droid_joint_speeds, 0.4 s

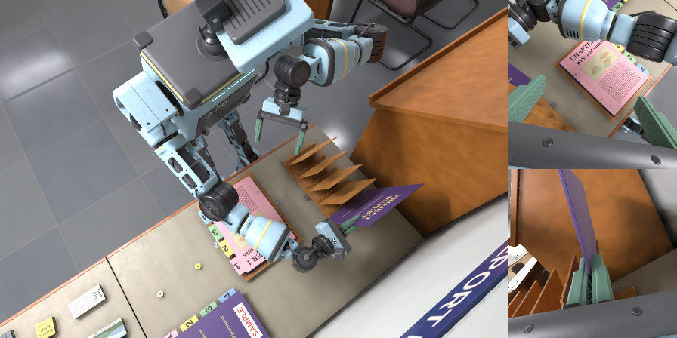R joints 78 3 -32 35 -61 66 -69, 674 15 211, 15 99 0, 92 -14 -37, 3. L joints 121 23 -72 123 -93 77 36, 376 -42 379, 30 -51 -81, -91 -41 -8, 110. Torso joints 459. Base. Camera 672 -401 1195, -32 28 -90, 69 72 -2

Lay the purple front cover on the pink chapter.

[-0.08, 0.38, 0.02, 0.53, 0.04, 0.06, 0.37, 1.00, 0.00, 0.00, 0.00, 0.00, 0.00, 0.00, 0.00, 0.00, 0.000, 0.000, 0.000, 0.000]
